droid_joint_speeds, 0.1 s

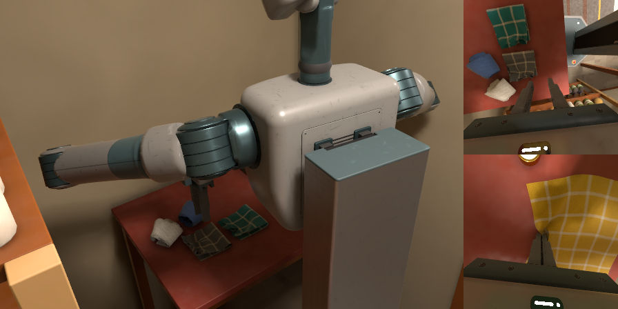R joints 54 56 -94 108 -124 67 51, 463 -339 14, 1 -3 -100, 16 -99 3, 2. L joints 69 45 -93 138 -109 89 11, 369 180 194, -7 0 -100, -99 -14 7, 39. Torso joints 874. Base. Camera -601 459 980, 80 -32 -50, -41 -91 -7

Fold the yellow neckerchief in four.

[0.05, -0.09, -0.08, 0.13, -0.12, 0.12, 0.24, 1.00, -0.01, 0.00, -0.01, -0.01, -0.01, -0.01, -0.01, 0.70, 0.005, 0.000, 0.000, 0.00]
